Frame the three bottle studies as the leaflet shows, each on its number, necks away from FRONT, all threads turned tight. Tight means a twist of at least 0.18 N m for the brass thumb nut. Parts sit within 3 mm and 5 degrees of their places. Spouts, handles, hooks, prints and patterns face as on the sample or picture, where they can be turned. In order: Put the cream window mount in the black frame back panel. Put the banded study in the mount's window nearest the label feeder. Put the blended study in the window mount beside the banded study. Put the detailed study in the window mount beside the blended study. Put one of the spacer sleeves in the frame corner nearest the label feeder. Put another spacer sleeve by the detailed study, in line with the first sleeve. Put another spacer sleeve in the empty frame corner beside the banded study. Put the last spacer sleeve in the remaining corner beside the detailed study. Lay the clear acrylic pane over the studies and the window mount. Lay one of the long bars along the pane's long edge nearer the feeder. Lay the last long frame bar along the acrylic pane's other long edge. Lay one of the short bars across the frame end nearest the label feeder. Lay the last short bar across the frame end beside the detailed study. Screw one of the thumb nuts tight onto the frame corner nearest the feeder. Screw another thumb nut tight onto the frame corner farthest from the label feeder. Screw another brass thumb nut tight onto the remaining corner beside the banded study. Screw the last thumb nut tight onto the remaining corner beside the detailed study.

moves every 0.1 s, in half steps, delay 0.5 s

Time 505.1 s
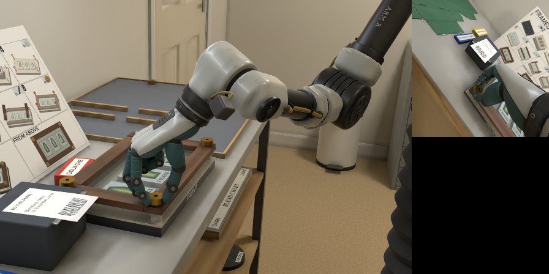C521 R483590427500600500400500491016t517531624i523561625m506564625r490543556l478542551e567563480

R501496503500518500500
R501496503500518500500
R502496504502518501500t506524491m501487494
R502496504502518501500
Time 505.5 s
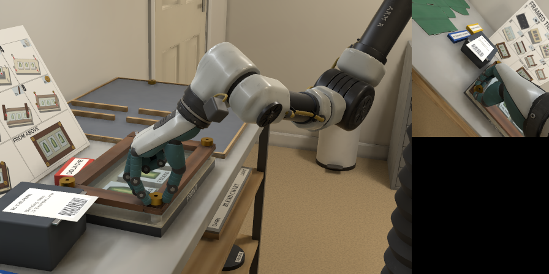C521 R483590427500600499400500502016t516532624i523561625m505564625r490543556l478542551e567563477

R502496504501520498500t506523491
R502496504501528498500
R502496504500540500500t506522492i498489496
R502496504502548501500
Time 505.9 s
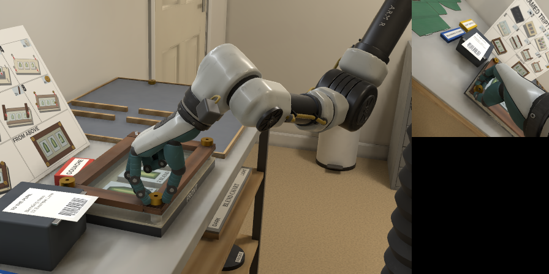C521 R483590427500600499401500513016t515531624i524561625m505563625r490543556l478542551e568562474

R502496504502552501500
R504496505503542499500t510522492i497491496
R503496506501530498500
R503496502500498500500t512522492
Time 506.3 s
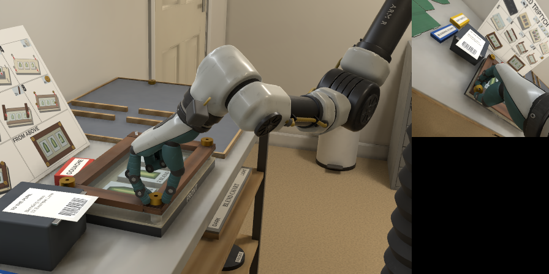C521 R483590427500600499405501530016t514531624i524560625m506564625r490543556l478542551e567560470

hold
hold
Rt512522492
hold
